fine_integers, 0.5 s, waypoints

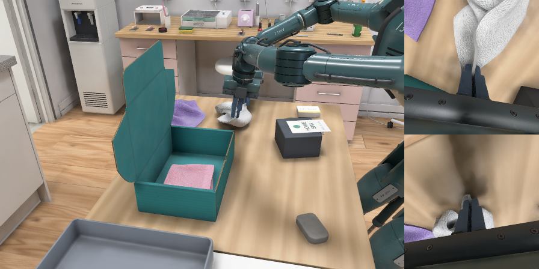R 502 -293 833, 1 30 -95, -99 11 3, 3. L 518 -112 875, 17 0 -99, -97 -16 -17, 3. Base. Camera 371 948 1411, 21 -84 -50, -97 -22 -3
50239,-29295,83328,-19414,21755,3298,292,51808,-11171,87502,-23032,19551,-1971,314,0,0,0

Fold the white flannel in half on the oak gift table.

50141,-29040,91544,-20736,21460,2245,333,51443,-10392,93415,-22391,21291,-1914,240,-2,-4,1
